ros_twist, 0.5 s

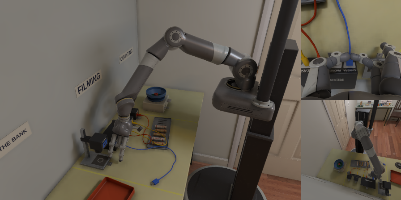R 563 408 36, 8 6 -100, -16 99 5, 0, tips 0 -14 158, 30 94 176, 0 7 160, -30 94 176. Base. Camera 6 1149 834, 40 -78 -49, -89 -45 -1

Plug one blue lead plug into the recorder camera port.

twist: {linear: {x: -0.008, y: -0.003, z: 0.000}, angular: {x: 0.00, y: 0.00, z: 0.00}}
gripper: {position: 0.008}
thumb: {thumb_x: 0.000, thumb_y: -0.028, thumb_z: 0.008}
index: {index_x: 0.000, index_y: 0.051, index_z: -0.030}
middle: {middle_x: 0.000, middle_y: 0.043, middle_z: 0.013}
ring: {ring_x: 0.000, ring_y: 0.039, ring_z: -0.020}
cmd_vel: {linear: {x: -0.001, y: 0.000}, angular: {z: 0.002}}
